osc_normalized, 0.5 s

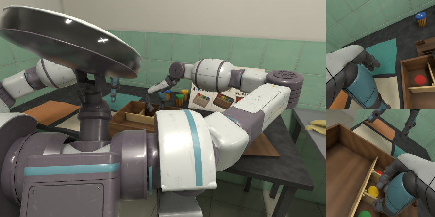R 736 -174 866, 0 2 -100, 44 90 1, 27, tips 21 34 154, 30 81 155, 6 81 155. L 758 39 947, 0 0 -100, -100 0 0, 119, tips 22 14 152, 30 -130 154, 6 -130 154. Base. Camera -237 -115 1334, 90 -9 -43, -9 -100 3

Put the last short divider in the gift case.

[0.039, -0.140, 0.239, -0.029, -0.011, -0.291, 0.52, 0.000, 0.000, 0.000, 0.000, 0.000, 0.000, 0.000, 0.000, 0.000, 0.000, 0.000, 0.000, 0.000, 0.000, 0.000, -1.00, 0.000, 0.000, 0.000, 0.000, 0.000, 0.000, 0.000, 0.000, 0.000, 0.000, 0.000, 0.000]
